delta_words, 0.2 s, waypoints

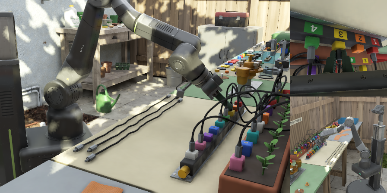R 284 334 1045, 71 70 2, -2 -1 100, 12. Base. Camera 405, 0 28 96, 100 -1 0

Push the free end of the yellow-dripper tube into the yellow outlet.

R left 1 up 1 tipaway 0 open 12 B500500500
